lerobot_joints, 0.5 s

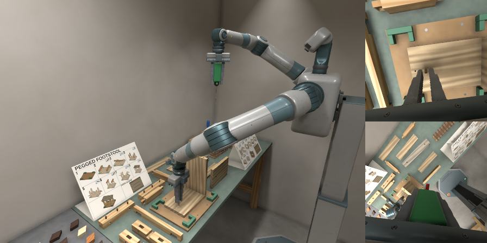R joints 125 -6 -96 68 -55 95 -51, 547 151 669, 0 -1 -100, -82 -57 1, 42. L joints 64 60 -102 81 80 -54 26, 546 513 68, 0 0 -100, 1 -100 0, 16. Torso joints 929. Base. Camera -40 1270 823, 57 -76 -31, -80 -60 1
{"right_j1.pos": 124.8, "right_j2.pos": -6.0, "right_j3.pos": -95.9, "right_j4.pos": 67.6, "right_j5.pos": -54.7, "right_j6.pos": 95.1, "right_j7.pos": -51.3, "right_grip.pos": 33, "left_j1.pos": 63.6, "left_j2.pos": 60.2, "left_j3.pos": -101.5, "left_j4.pos": 80.9, "left_j5.pos": 80.2, "left_j6.pos": -54.1, "left_j7.pos": 25.8, "left_grip.pos": 13, "t1.pos": 928.9, "forward.pos": 0.0, "left.pos": 0.0, "turn_left.pos": 0.0}

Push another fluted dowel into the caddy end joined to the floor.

{"right_j1.pos": 124.9, "right_j2.pos": -6.0, "right_j3.pos": -95.9, "right_j4.pos": 67.5, "right_j5.pos": -54.7, "right_j6.pos": 95.2, "right_j7.pos": -51.4, "right_grip.pos": 25, "left_j1.pos": 64.0, "left_j2.pos": 60.7, "left_j3.pos": -101.3, "left_j4.pos": 81.7, "left_j5.pos": 80.3, "left_j6.pos": -54.7, "left_j7.pos": 25.9, "left_grip.pos": 0, "t1.pos": 929.0, "forward.pos": 0.0, "left.pos": 0.0, "turn_left.pos": 0.0}
